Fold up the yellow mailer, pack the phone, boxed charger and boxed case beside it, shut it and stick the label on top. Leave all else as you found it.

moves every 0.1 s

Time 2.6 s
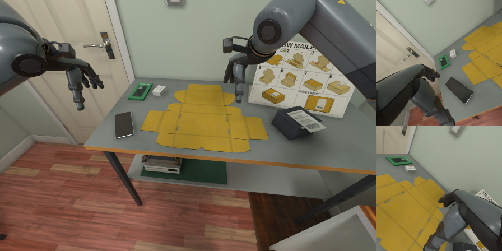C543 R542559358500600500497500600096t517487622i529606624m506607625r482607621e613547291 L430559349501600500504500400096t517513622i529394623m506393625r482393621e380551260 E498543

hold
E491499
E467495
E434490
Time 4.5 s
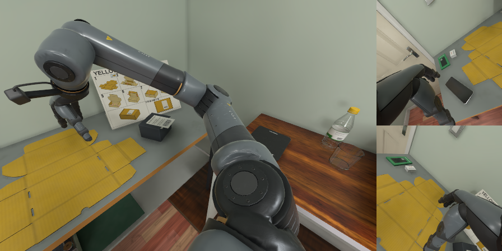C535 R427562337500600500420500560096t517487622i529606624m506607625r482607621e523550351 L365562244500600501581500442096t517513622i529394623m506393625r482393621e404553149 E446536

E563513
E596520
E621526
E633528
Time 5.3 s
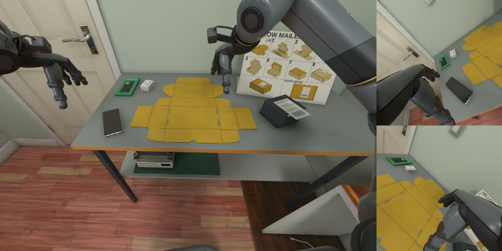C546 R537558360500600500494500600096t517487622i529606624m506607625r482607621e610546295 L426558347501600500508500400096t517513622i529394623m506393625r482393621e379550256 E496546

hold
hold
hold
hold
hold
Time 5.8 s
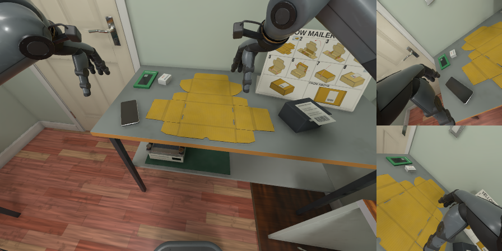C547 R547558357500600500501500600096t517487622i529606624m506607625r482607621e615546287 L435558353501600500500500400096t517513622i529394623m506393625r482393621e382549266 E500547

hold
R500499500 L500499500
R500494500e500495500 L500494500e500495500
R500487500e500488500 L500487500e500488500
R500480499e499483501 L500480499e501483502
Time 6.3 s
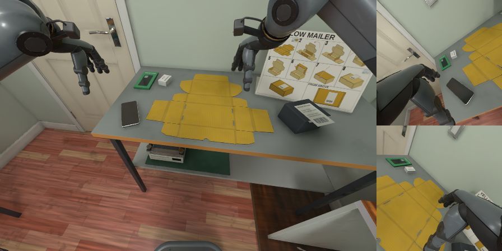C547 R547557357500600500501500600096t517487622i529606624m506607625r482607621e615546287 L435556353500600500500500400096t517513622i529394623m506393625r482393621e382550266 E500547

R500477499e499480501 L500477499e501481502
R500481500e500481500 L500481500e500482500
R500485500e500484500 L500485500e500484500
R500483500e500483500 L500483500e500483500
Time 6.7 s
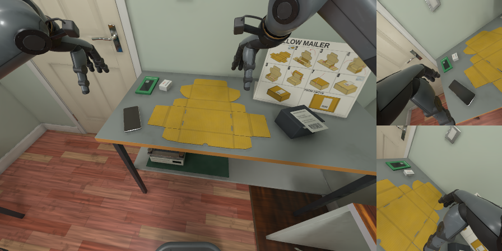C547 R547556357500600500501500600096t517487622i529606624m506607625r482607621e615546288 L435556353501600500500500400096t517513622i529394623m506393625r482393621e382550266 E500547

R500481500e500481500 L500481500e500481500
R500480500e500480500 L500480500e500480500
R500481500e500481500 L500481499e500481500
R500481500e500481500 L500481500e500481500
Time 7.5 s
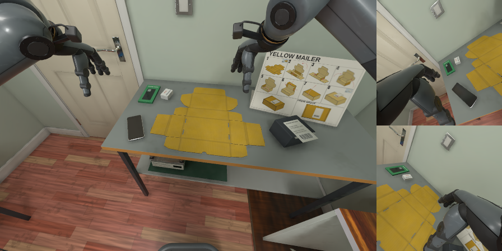C547 R547558357500600500501500600096t517487622i529606624m506607625r482607621e615546288 L435558353501600500500500400096t517513622i529394623m506393625r482393621e382549266 E500547

hold
R500499500
hold
B503500496
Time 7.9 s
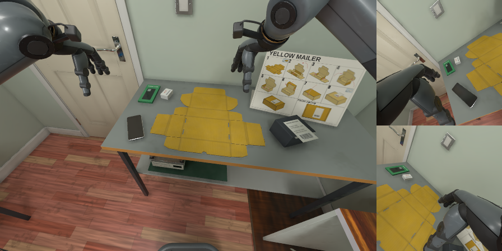C547 R547558357500600500501500600096t517487622i529606624m506607625r482607621e615546288 L435558353501600500500500400096t517513622i529394623m506393625r482393621e382549266 E500547

B511500482
R501501501 B522499464
R503502504 L503502504 B529499453
B528499456
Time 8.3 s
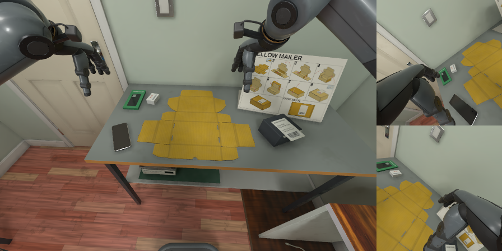C547 R548558357500600500501500600096t517487622i529606623m506607625r482607621e614545287 L436558353501600500500500400096t517513622i529394623m506393625r482393621e381549262 E500547

B518499472
hold
R496495491 L496496491
hold
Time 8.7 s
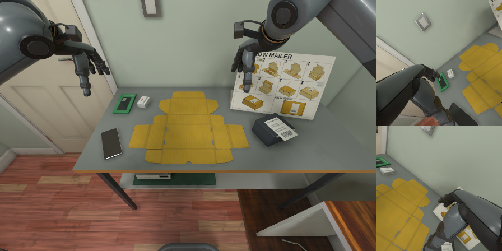C546 R547558357500600500501500600096t517487622i529606623m506607625r482607621e615546288 L435557353500600500500500400096t517513622i529394623m506393625r482393621e382549267 E500547

hold
hold
hold
hold
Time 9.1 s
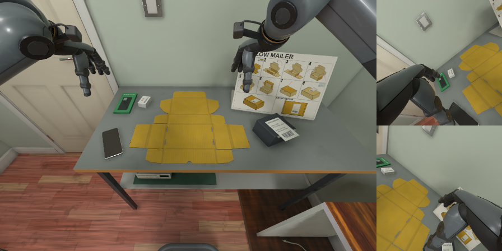C547 R547558357500600500501500600096t517487622i529606623m506607625r482607621e615545286 L435558353500600500500500400096t517513622i529394623m506393625r482393621e381549265 E500547

hold
hold
hold
hold
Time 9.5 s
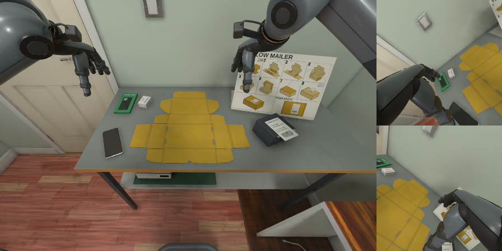C547 R547558357500600500501500600096t517487622i529606623m506607625r482607621e615545287 L435558353501600500500500400096t517513622i529394623m506393625r482393621e382549266 E500547

Rm500487500r500495501
Rm500461491r502473499
Ri500499500m500443469r505441478
Rm500452455r504441453
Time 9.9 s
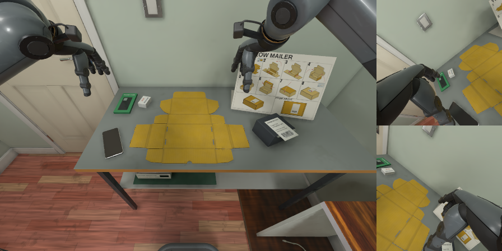C547 R547558357500600500501500600078t517487622i529605624m506558606r486562612e615546288 L435558353501600500500500400096t517513622i529394623m506393625r482393621e382549266 E500547

Rm500475460r502464448
Rr500490466
hold
Rm500500498
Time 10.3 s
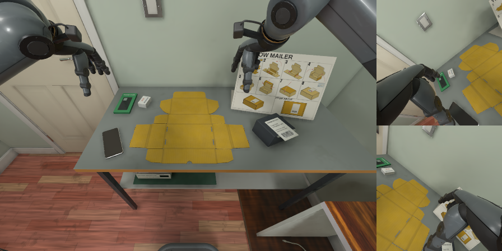C547 R547558357500600500501500600071t517487622i529605624m506544575r487540567e615545287 L435558353501600500500500400096t517513622i529394623m506393625r482393621e382549266 E500547

Rr500500499
R502500500
R506501501501502501500
R511501502502503502500
R516501502502504503500
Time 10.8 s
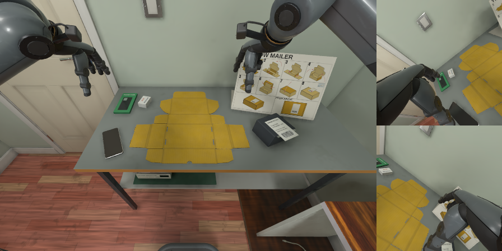C547 R550558358499600502504499600071t517487622i529605624m506544575r487540567e617546285 L435558353501600500500500400096t517513622i529394623m506393625r482393621e382549266 E500547

R520501502503506504500e511506486
R524501502504507504500e512507483
R528501501505508504500e515504477
R532501500506509503500e516501473
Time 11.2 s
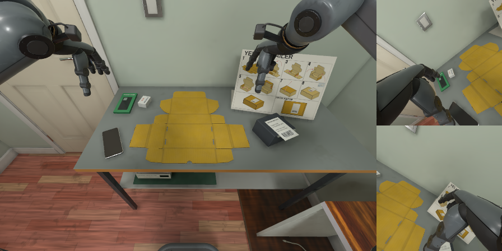C547 R560558359493599508514493599071t517487622i529605624m506544575r487540567e622548277 L435557353501600500500500400096t517513622i529394623m506393625r482393621e382549266 E500547

R534499499507509502500e516499470
R535499497507509501500e514496469
R534498495508509500500e513492466
R532496494508508499500e511488465
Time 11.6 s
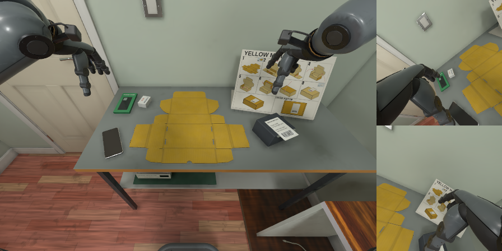C547 R575558358493598520527482595071t517487622i529605624m506544575r487540567e629546263 L435557353501600500500500400096t517513622i529394623m506393625r482393621e382549266 E500547

R528494493508507497500e508482466
R522493492508505494500
R517492491508503491500
R512496492506502491500e498472474
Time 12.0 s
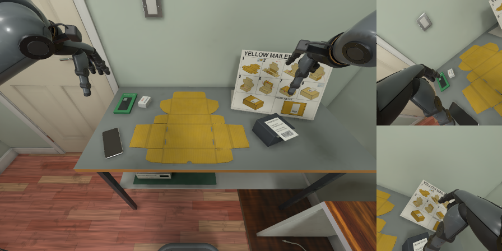C547 R585555355503595532532468589071t517487622i529605624m506544575r487540567e631537249 L435558353501600500500500400096t517513622i529394623m506393625r482393621e382549266 E500547

R507504493504503493500e495473481
R502511495502503495500e493473487
R497514496500501496500e491474493
R491516496499499496500e490475498
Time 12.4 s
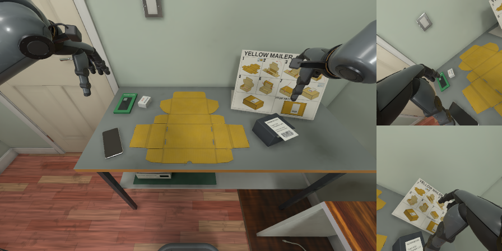C547 R586559353513593536531462587071t517487622i529605624m506544575r487540567e628525243 L435558353501600500500500400096t517513622i529394623m506393625r482393621e382549266 E500547

R485520496498497496500e488476503
R479523496498496497500e487477507
R475526495497495498500e487480511
R471528494496493499500e487483514
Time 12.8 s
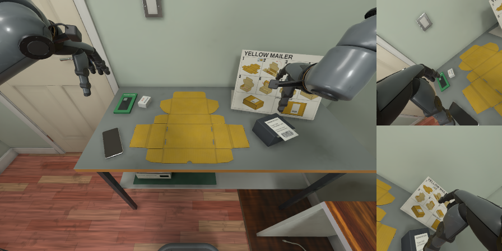C547 R578569351515593533524464590071t517487622i529605624m506544575r487540567e622515246 L435558353501600500500500400096t517513622i529394623m506393625r482393621e382549266 E500547

R470530492495492500500e488487516
R469531490494492501500e488491518
R468531489494492502500e488493519
R469530488494493503500e490495518
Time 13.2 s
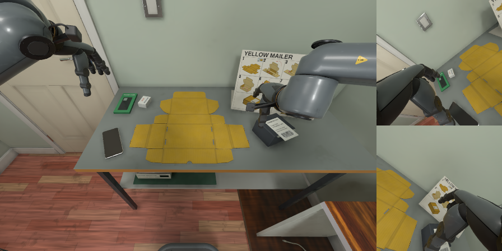C547 R563583346511596526513472595071t517487622i529605624m506544575r487540567e616509254 L435558353500600500500500400096t517513622i529394623m506393625r482393621e382549266 E500547

R471527486494493503500e491498517
R473525486494493503500e492500516
R477522486495494503500e493501514
R481518488496496503500e495502512
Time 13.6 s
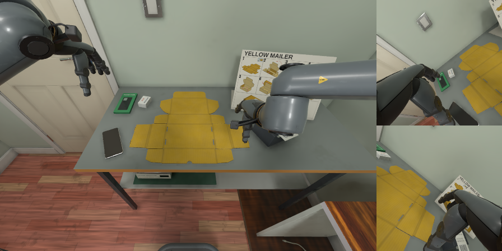C547 R551594340504598519504481598071t517487622i529605624m506544575r487540567e612509261 L435558353501600500500500400096t517513622i529394623m506393625r482393621e382549266 E500547

R484514489496497503500e496502510
R488511492497497502500e497502507
R493507495498498501500
R497503497499499501500
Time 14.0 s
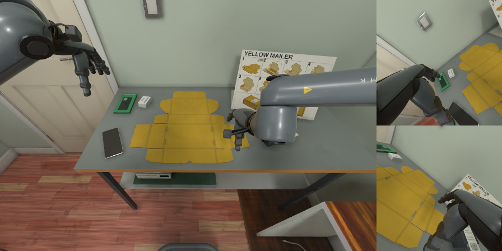C547 R545599336501599514501486599071t517487622i529605624m506544575r487540567e611509265 L435558353501600500500500400096t517513622i529394623m506393625r482393621e382549266 E500547

hold
hold
R498501500i500499501 L503500501500501500500
R487509496t500506502i499489502 L516503504500507500500
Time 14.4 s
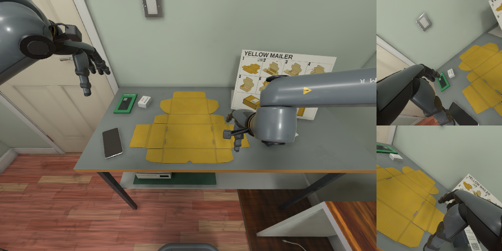C547 R544600336500599514501486599071t517487622i529605624m506544575r487540567e610509265 L436558353501600500500500400096t517513622i529394623m506393625r482393621e382550267 E500547

R476519493t500511502i498483500 L528505508500513500500
R471523492t500512502i499486499e478506532 L532506510500514500500
R474520493t500511500i499490493e495526529 L530506510500513500500
R485512495t500510494i499490486e504526517 L528505508500512500500
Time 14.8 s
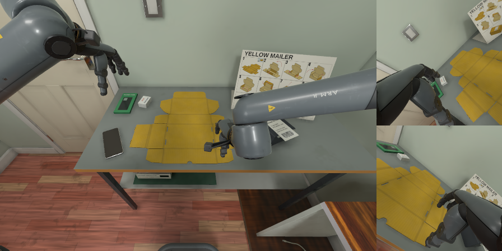C547 R533609332500599513501487599049t517500624i527587623m506544575r487540567e604513277 L449560357500600500480500402096t517513622i529394623m506393625r482393621e387553275 E500547

Rt500509491i499489486e503512505 L518502504500507500500
Rt500511485i499491491 L506499500
Rt500511488i500497497
R499500499t500504497i500499499
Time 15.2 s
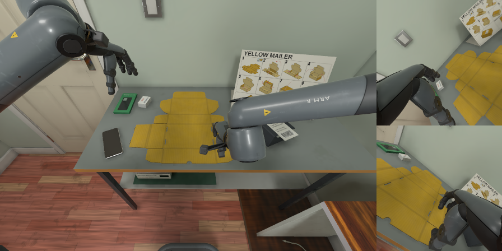C547 R532610332500599514501486599029t517514611i527575609m506544575r487540567e604516279 L453560358500600500474500403096t517513622i529394623m506393625r482393621e388554279 E500547

Rt500507499i499492497m500500498r500500498
Rt500502498i500499500m500500499r500500499
Rt500501497m500500501r500500501
Rt500499498m500500501r500500501 L500500499
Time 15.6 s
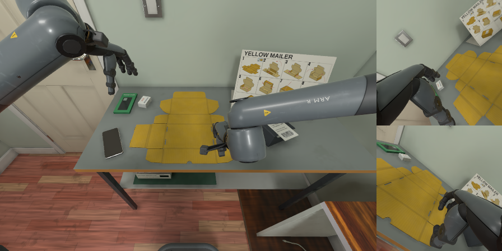C547 R532610331500599514501486599023t517518608i526573609m506544574r487540566e604516278 L453561358500600500474500403096t517513622i529394623m506393625r482393621e388554279 E500547

R500500500t500500499
hold
hold
hold
hold
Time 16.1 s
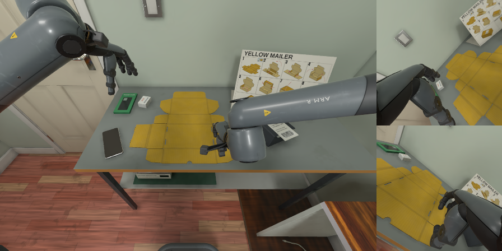C547 R532610332500599514501486599024t517518607i526574609m506544575r487540567e604516278 L453561358500600500474500403096t517513622i529394623m506393625r482393621e388554279 E500547

R502500500500502502500
R505500500499505505500
R509500500497509508500e506497492
R513501500496512511500e507495489
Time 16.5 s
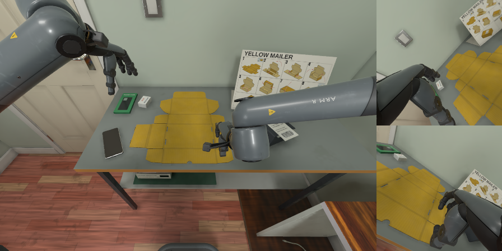C547 R534610331494599512509489599024t517518607i526574609m506544575r487540567e606516276 L453561358500600500474500403096t517513622i529394623m506393625r482393621e388554279 E500547

R515500501496516515500e510495486
R517499501495520519500e512497483
R518498501494524524500e515498480
R519497501494528528500e517499477
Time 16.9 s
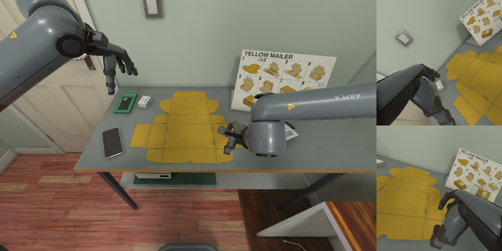C547 R540609332469594510540503592024t517518607i526574609m506544575r487540567e611514269 L453561358501600500474500403096t517513622i529394623m506393625r482393621e388554279 E500547

R519495502493531531500e518501475
R518493502493534536500e519505472
R517491504493538541500e520509470
R516489505492540545500e520513469
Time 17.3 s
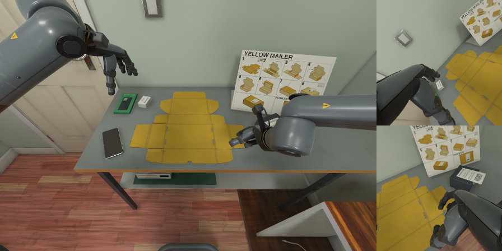C547 R547605334432568528568543559024t517518607i526574609m506544575r487540567e620517257 L453561358501600500474500403096t517513622i529394623m506393625r482393621e388554279 E500547

R515487506491540548500e519517469
R514486507489541553500e519521469
R513485508488542557500e518529472
R511486509487542560500e516534475
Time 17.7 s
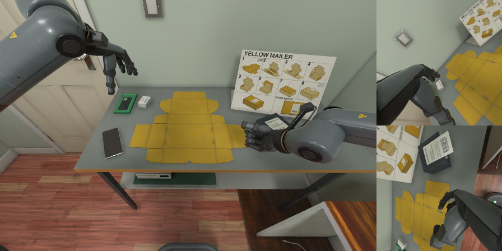C547 R554597339430516569533594511024t517518607i526574609m506544575r487540567e628526243 L453561358501600500474500403096t517513622i529394623m506393625r482393621e388554279 E500547

R510490508485539563500e513537478
R507492509484537566500e512542483
R504495508482534566500
R497499506481530568500e505547491
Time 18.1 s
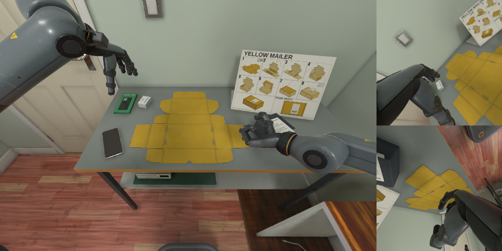C547 R559592344481490598439579496024t517518607i526574609m506544575r487540567e632543235 L453561358500600500474500403096t517513622i529394623m506393625r482393621e388554279 E500547

R492503506481526567500e502547496
R486505506480522566500e498549502
R481507505480518563500e495549504
R476508503480515561500e492545508
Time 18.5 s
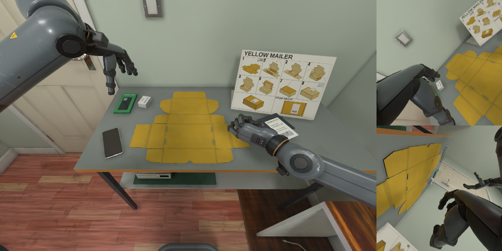C547 R556595346514521597402491516024t517518607i526574609m506544575r487540567e632564236 L453561358500600500474500403096t517513622i529394623m506393625r482393621e388554279 E500547

R472508502480512557500e490540511 L500500500
R470508500480510553500e488535514
R468508499481508548500e487532515
R467507498483507544500e487528516
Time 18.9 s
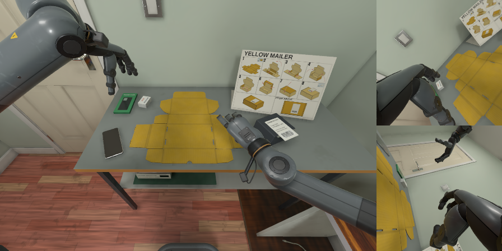C547 R542600346497555583442431544024t517518607i526574609m506544575r487540567e627580242 L453561358500600500474500403096t517513622i529394623m506393625r482393621e388554279 E500547

R469506497484505538500e487523515
R472506496486503532500e488519514
R475505495488503526500e489516513
R479504495489502521500e490512511
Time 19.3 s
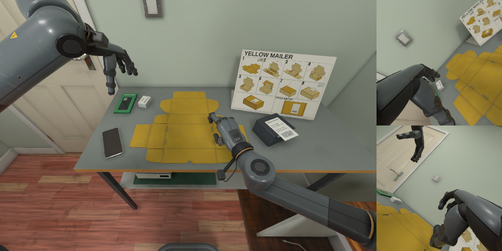C547 R529603345472564571484423562024t517518607i526574609m506544575r487540567e622589248 L453561358500600500474500403096t517513622i529394623m506393625r482393621e388554279 E500547

R483502496491501516500e492508509
R488501497494501511500e494506506
R493501498497501506500e497503503
Re499501502
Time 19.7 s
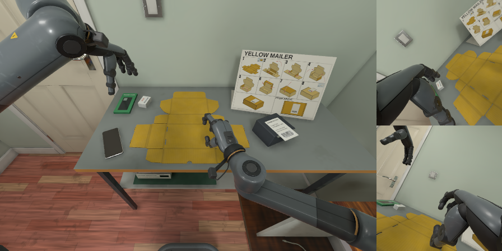C547 R523605343461564566499428570024t517518607i526574609m506544575r487540567e619592251 L453561358500600500474500403096t517513622i529394623m506393625r482393621e388554279 E500547

hold
hold
hold
hold
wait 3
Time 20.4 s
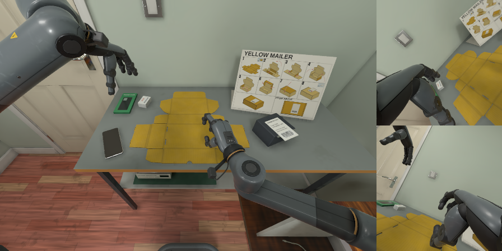C547 R522604343461564566499428570024t517518607i526574609m506544575r487540567e619592251 L453561358500600500474500403096t517513622i529394623m506393625r482393621e388554279 E500547

R496505496494502497500 L508512502500507500500
R493511491488503494500 L516524505500513500500
R493513490486504492500 L519529506500516500500
R493513490486504491500 L521530507500517500500
